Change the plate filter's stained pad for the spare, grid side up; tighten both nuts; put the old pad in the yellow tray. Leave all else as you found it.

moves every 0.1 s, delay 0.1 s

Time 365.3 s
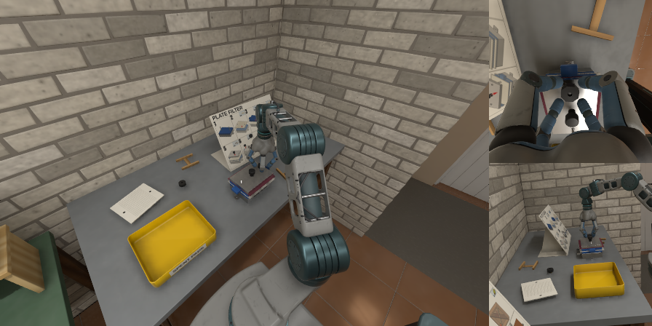C541 R521649418500600500493500400045t500468657i532500657m500532657r468500657e535570348

Rr499500500
hold
hold
R500498500500525500500
R500497500500550500500
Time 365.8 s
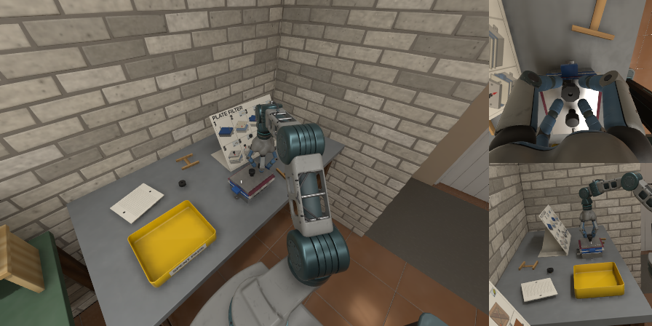C541 R521649418500600500493500400047t500467657i533500657m500534657r467500657e535570348

R500498500500560500500
R500499500500560500500e500499499
R500500500500560500500
R500500500500560500500
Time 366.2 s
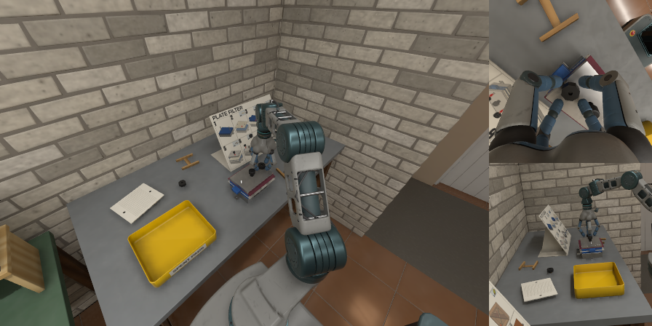C541 R521649418500600500423500436047t500467657i533500657m500534657r467500657e535568348

R499500500500560500500
R500500500500560500500e500500500
R501499500500560500500
R501499499500560501500
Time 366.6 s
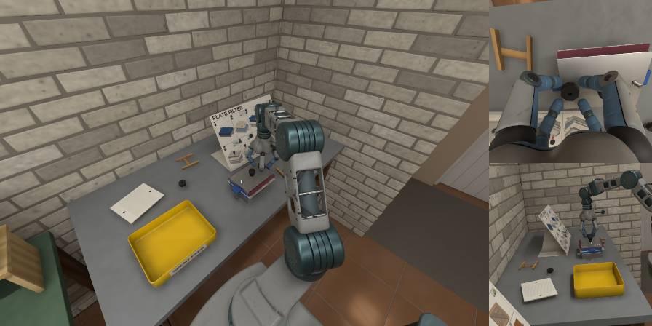C541 R521649418500600500402500520047t500467657i533500657m500534657r467500657e535568348

R499500500500560501500
R500500500500560500500
R500500500500560500500e499500501
R500500500500560500500
